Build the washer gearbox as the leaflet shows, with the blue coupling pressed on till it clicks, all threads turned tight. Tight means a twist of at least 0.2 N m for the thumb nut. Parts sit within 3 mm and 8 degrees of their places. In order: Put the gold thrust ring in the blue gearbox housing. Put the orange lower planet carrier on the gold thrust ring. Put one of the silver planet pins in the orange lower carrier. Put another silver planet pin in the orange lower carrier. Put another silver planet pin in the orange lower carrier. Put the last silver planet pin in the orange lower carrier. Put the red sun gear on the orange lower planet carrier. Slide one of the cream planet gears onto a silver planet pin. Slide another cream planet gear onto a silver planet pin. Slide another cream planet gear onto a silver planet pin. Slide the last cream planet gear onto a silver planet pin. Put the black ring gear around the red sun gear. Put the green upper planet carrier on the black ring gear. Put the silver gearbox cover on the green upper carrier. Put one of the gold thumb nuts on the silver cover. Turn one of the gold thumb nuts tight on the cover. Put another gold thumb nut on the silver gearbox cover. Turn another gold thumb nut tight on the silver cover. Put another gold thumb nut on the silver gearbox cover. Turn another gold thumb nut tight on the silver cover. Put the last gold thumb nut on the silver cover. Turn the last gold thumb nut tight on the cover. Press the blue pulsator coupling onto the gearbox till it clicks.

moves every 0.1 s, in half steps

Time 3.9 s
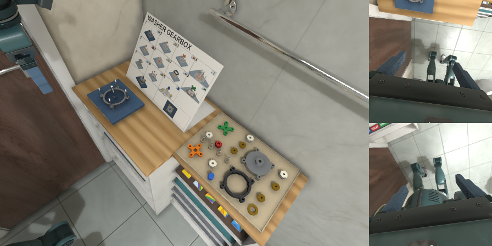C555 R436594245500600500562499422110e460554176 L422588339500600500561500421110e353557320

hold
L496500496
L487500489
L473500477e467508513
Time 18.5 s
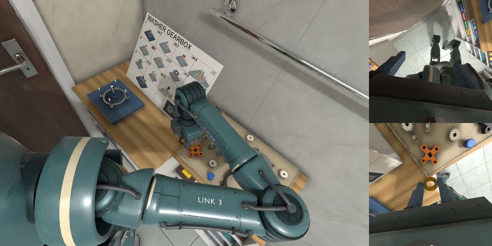C555 R509646333500600499544499410032e548593267 L353561321499600500600501501110e297542286

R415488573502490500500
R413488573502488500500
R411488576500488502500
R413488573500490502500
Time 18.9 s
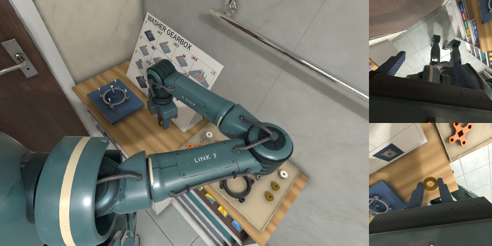C555 R493644347501600499550499414032e547586295 L353561321499600500600501501110e297542286

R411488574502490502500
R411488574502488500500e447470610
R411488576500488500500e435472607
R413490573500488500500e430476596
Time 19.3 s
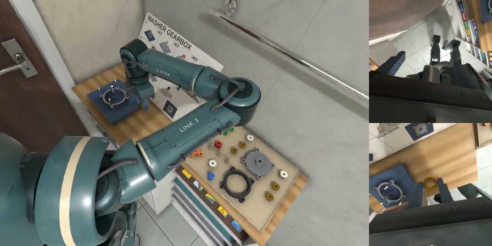C555 R472641365501600499558499418032e535580319 L353561321499600500600501501110e297542286

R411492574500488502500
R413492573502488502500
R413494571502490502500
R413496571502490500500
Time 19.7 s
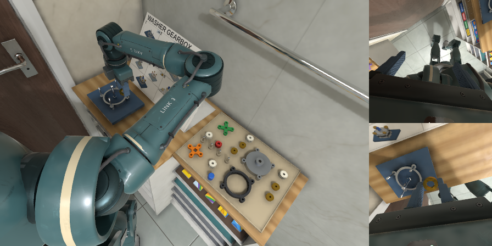C555 R453640380500600500564500423032e518577337 L353561321499600500600501501110e297542286

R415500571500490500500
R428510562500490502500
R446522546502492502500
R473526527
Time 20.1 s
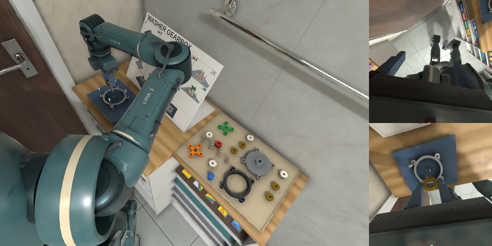C555 R439643392500600500569500428032e500579347 L353561321499600500600501501110e297542286

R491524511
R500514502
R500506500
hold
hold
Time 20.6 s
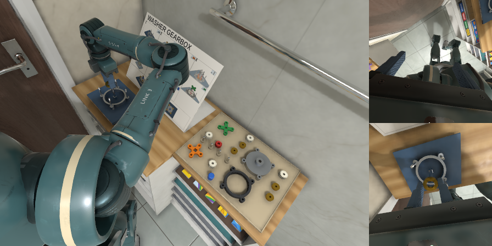C555 R438645392500600500569501428032e499581348 L353561321499600500600501501110e297542286

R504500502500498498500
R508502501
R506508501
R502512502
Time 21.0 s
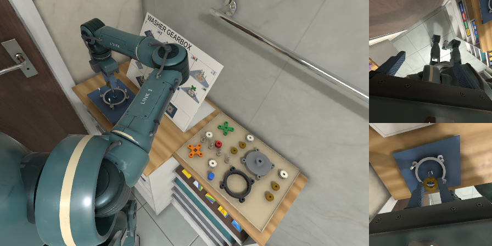C555 R440646393500600500570500428032e499581348 L353561321499600500600501501110e297542286

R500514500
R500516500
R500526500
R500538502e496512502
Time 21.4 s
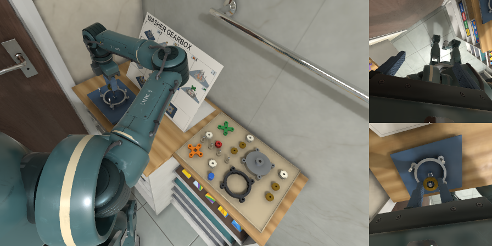C555 R440650393500600500570500428032e499583348 L353561321500600500600500501110e297542286

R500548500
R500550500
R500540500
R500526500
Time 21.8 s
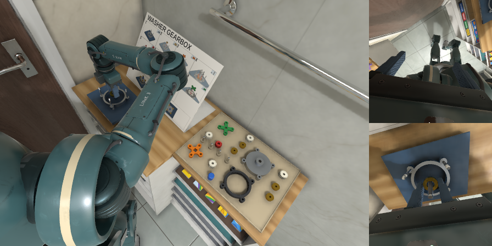C555 R440660393500600500570500428032e498587349 L353561321499600500600501501110e297542286

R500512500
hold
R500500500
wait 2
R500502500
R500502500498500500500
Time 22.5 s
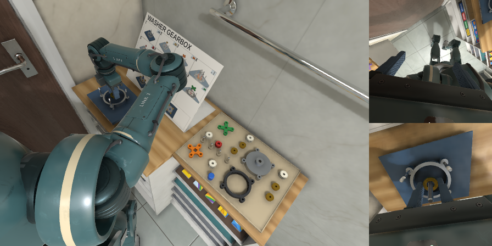C555 R440662393500600500570500428032e498588349 L353561321500600500600500501110e297542286

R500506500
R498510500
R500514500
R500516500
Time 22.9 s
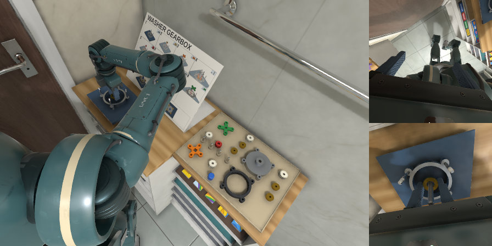C555 R439664393500600499570499428032e497589349 L353561321499600500600501501110e297542286

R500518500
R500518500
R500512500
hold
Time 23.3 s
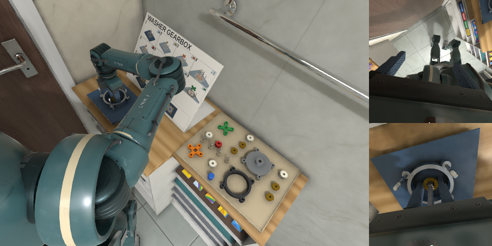C555 R440667393500600499570499428032e497591349 L353561321499600500600501501110e297542286

hold
R500502500500500500510
R500502500500500500508
hold
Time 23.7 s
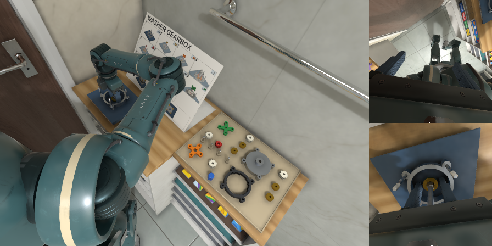C555 R440667393500600499570499428040e497591349 L353561321499600500600501501110e297542286

hold
R500494500
R500484500
R500468500
R500448500
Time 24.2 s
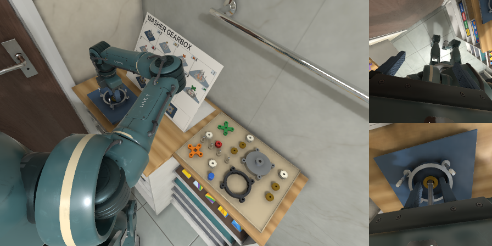C555 R439664393500600500570500428040e497590349 L353561321499600500600501501110e297542286

R500430498
R500418500
R507418493500502500508
R522428484500504500500
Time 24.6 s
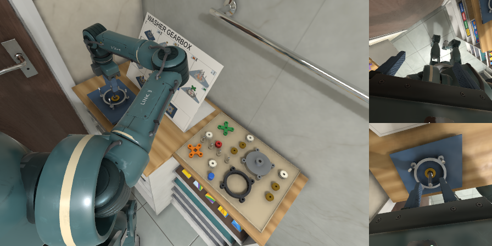C555 R440648392500600500569500428045e500582348 L353561321500600500600500501110e297542286

R547450469500510500500e551466473
R571478452500516500500
R584498441500518500500
R590506438500518500500
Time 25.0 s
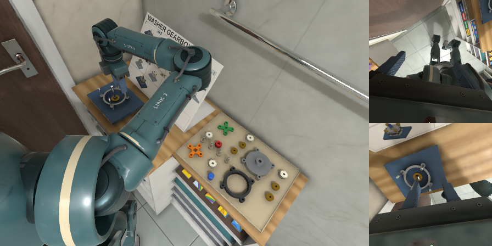C555 R453641383500600500562500421048e514578340 L353561321500600500600500501110e297542286

R590510438498518500500
R590510438498520500500
R590512438500520498500
R590514440500520498500
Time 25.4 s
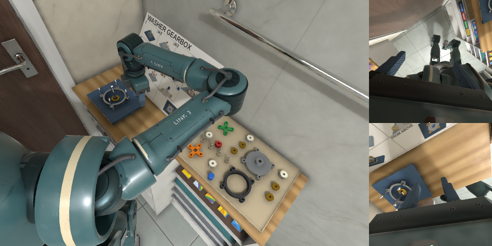C555 R473643370500600501550500413048e532580324 L353561321500600500600500501110e297542286

R588514441498518500500
R586516441498518500500
R588518439500518498500
R590518438500520498500
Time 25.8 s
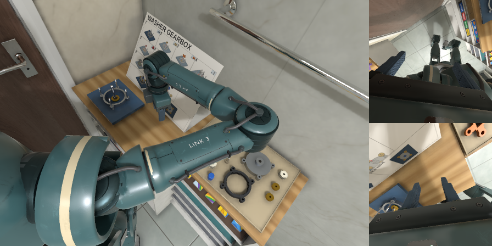C555 R491646357500600500538500407048e544585304 L353561321500600500600500501110e297542286

R588516439500520500500
R586514439498518500500
R586516441498518498500
R588518441500518498500
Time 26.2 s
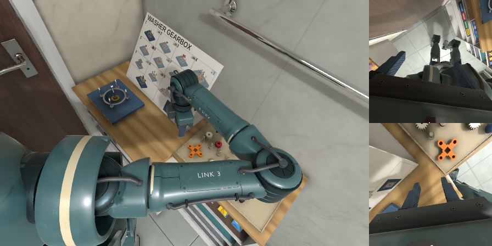C555 R510650344500600500524500403048e549590280 L353561321500600500600500501110e297542286

R577524448500518500500e494528408
R560532460500518500500e495522430
R536534476500514500500
R519530486498508498500
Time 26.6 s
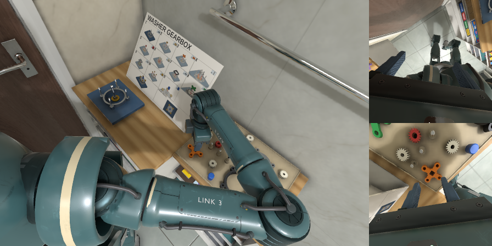C555 R523656335500600500512500401048e548594265 L353561321500600500600500501110e297542286

R506520495500504498500
hold
hold
hold
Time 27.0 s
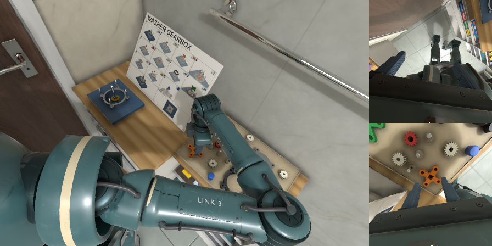C555 R524658334501600500510500401048e548594264 L353561321499600500600501501110e297542286

R500506502
R500516502500498500500
R500530500
R502538498500498500500
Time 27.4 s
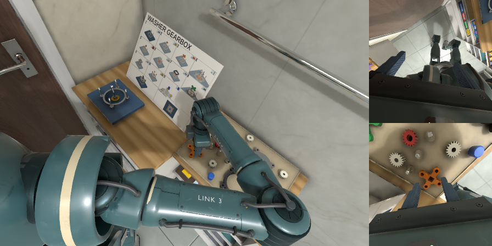C555 R524663335501600500511500401048e548593265 L353561321499600500600501501110e297542286

R502538500
R500532500
R498522500
R500512500
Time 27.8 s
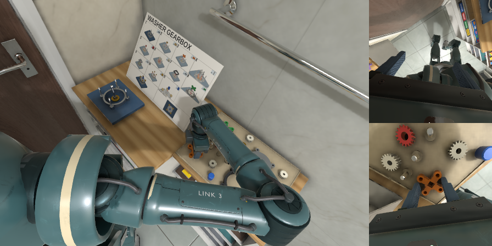C555 R524669334500600500512500401048e548593267 L353561321499600500600501501110e297542286

R500506500
R500502500
hold
R500500500500500500478
hold
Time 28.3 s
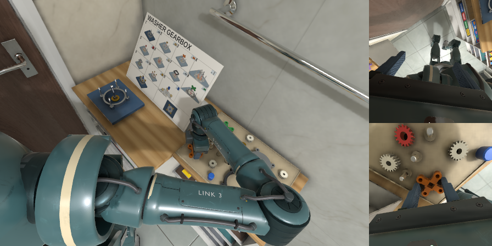C555 R524669334501600500512500401047e548593267 L353561321499600500600501501110e297542286

hold
hold
hold
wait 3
R500490500
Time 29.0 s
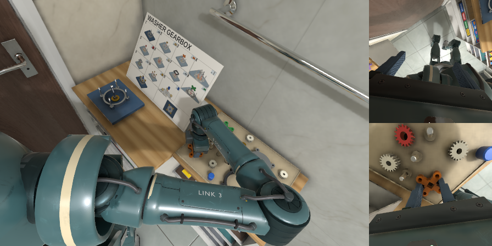C555 R524669334501600500512500401037e548593267 L353561321499600500600501501110e297542286

R500478500
R500458500
R498442500
R487436507
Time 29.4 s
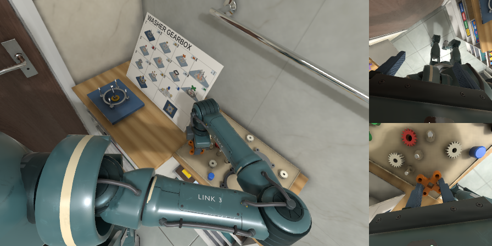C555 R524661335501600500512500401037e548593265 L353561321499600500600501501110e297542286

R472438519
R447452536498502500500
R429466550498504500500
R416474559500504500500
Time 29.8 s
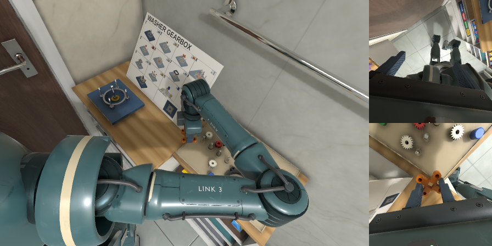C555 R514651341501600500510499401037e549591276 L353561321499600500600501501110e297542286

R410478562
R410480564500504502500e479468611
R410480564500506502500e471466612
R410478564e463466606
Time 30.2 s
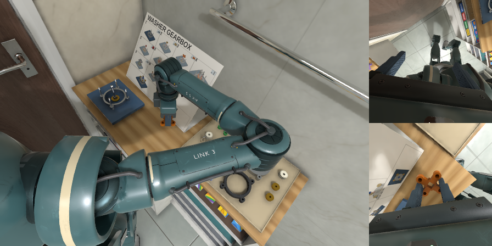C555 R495646355500600499507499400037e545585300 L353561321499600500600501501110e297541286

R410480560502504500500e454472601
R410478562502504500500e446474598
R410480562500504502500e437474593
R410484562500504502500e432478585
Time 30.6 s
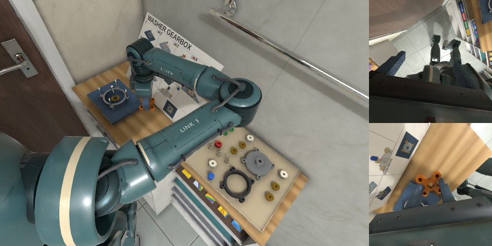C555 R476642368500600500504500400037e534579321 L353561321499600500600501501110e297542286

R410486562
R410490562500504500500
R410494562
R410496562502504502500
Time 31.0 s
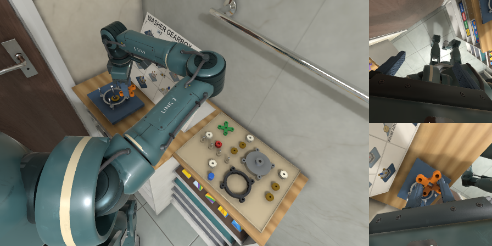C555 R456640381501600499501499400037e516576338 L353561321499600500600501501110e297542286

R414500559502504502500
R429512550
R448522538502502500500
R470526521
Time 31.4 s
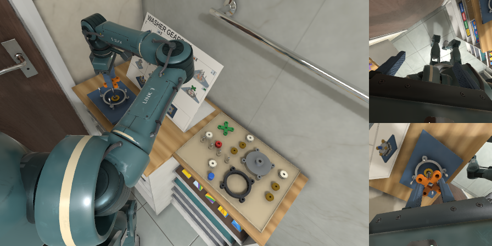C555 R441642391500600500499500400037e500578347 L353561321499600500600501501110e297542286

R489522509
R500514502
R502506500
hold
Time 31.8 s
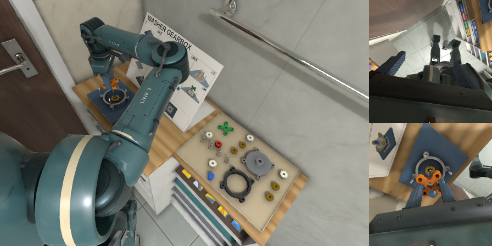C555 R439645392500600500499500400037e499580348 L353561321499600500600501501110e297542286

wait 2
R500502500500500498500
R500508500
R500512500
R502514502
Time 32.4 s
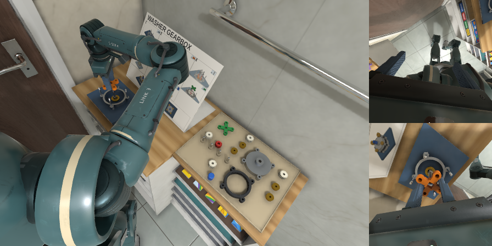C555 R439647392501600500499500400037e498580348 L353561321500600500600500501110e297542286

R500516502
R500528500
R500540500
R500546500
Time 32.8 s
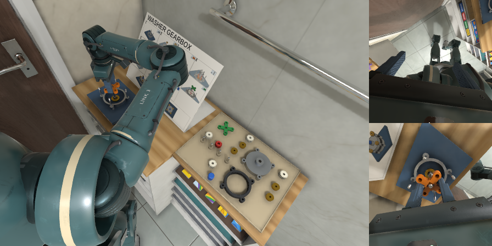C555 R439651392501600500499500400037e498583348 L353561321500600500600500501110e297542286

R500548500
R500540500
R500528500
R500512500
